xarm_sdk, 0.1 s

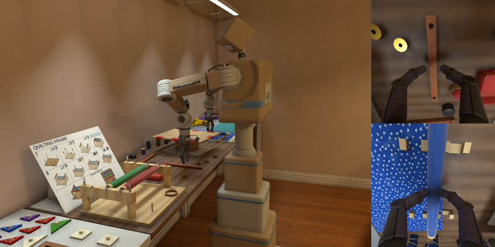R 371 -530 63, 0 0 -100, 9 100 0, 21, tips 0 -17 145, 0 20 146. L 302 123 43, 0 0 -100, 4 100 0, 29, tips 0 23 146, 0 -22 147. Base. Camera -340 1610 548, 39 -90 -18, -92 -39 -3
right.set_servo_cartesian([371.1, -530.2, 62.7, 180.0, 0.1, 175.0])
right.set_gripper_position(139)
right.move_thumb(0.0, -17.2, 144.5)
right.move_index(0.0, 20.0, 146.0)
left.set_servo_cartesian([302.5, 122.8, 43.3, 179.9, 0.0, 177.8])
left.set_gripper_position(194)
left.move_thumb(0.0, 23.1, 145.9)
left.move_index(0.0, -22.3, 146.6)
base.move(0.0, 0.0, 0.0)

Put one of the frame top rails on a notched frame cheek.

right.set_servo_cartesian([371.1, -530.0, 63.1, 180.0, 0.1, 175.0])
right.set_gripper_position(41)
right.move_thumb(0.0, 18.8, 122.5)
right.move_index(0.0, -32.4, 106.3)
left.set_servo_cartesian([301.6, 123.0, 28.1, 179.9, 0.1, 177.8])
left.set_gripper_position(195)
left.move_thumb(0.0, 23.2, 146.0)
left.move_index(0.0, -22.4, 146.9)
base.move(0.0, -0.1, 0.0)
